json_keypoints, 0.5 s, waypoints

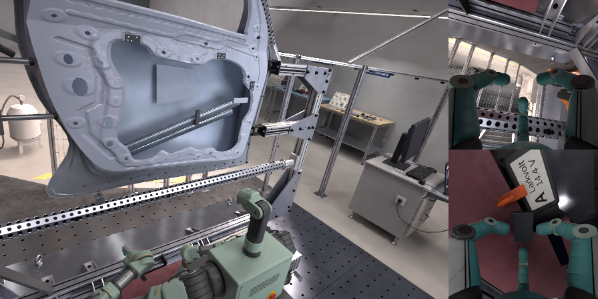R 481 -50 413, 0 0 -100, -56 83 0, 47, tips 0 -32 132, 27 16 132, -27 16 132. L 524 268 710, 76 0 -65, -45 72 -53, 47, tips 0 32 133, 27 -16 133, -27 -16 132. Base. Camera -467 632 1775, 70 -60 -38, -59 -79 15
{"right": {"points": [480.9, -50.3, 532.6, 500.0, -77.5, 412.5, 462.5, -21.9, 412.7], "thumb": [0.0, -32.0, 132.5], "index": [26.8, 15.5, 132.1], "middle": [-27.2, 16.2, 132.3]}, "left": {"points": [432.8, 268.1, 787.6, 509.2, 291.8, 692.1, 539.4, 243.8, 727.7], "thumb": [0.0, 31.6, 132.7], "index": [27.0, -15.9, 132.7], "middle": [-27.2, -15.9, 132.4]}, "base": [0.0, 0.0, 0.000]}

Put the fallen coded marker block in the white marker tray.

{"right": {"points": [480.6, -50.6, 529.2, 498.7, -77.2, 409.1, 462.9, -23.1, 409.2], "thumb": [0.0, -30.0, 132.5], "index": [24.8, 14.6, 132.1], "middle": [-25.2, 14.7, 132.2]}, "left": {"points": [432.9, 267.8, 787.5, 509.3, 291.6, 692.0, 539.5, 243.4, 727.8], "thumb": [0.0, 31.6, 133.3], "index": [26.9, -15.4, 132.8], "middle": [-26.9, -15.5, 132.6]}}
